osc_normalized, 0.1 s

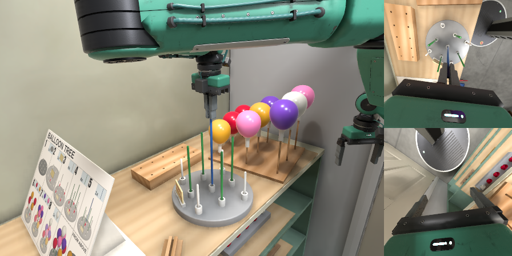R 202 -99 121, 0 0 -100, 50 87 0, 110. L 434 333 318, 0 -1 -100, -98 -19 0, 6. Base. Camera -136 722 569, 80 -45 -39, -51 -86 -5

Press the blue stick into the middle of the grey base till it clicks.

[0.000, 0.000, 0.000, 0.000, 0.000, 0.000, -1.00, 0.003, 0.000, -0.014, 0.000, 0.000, 0.000, 1.00, 0.000, 0.000, 0.000]
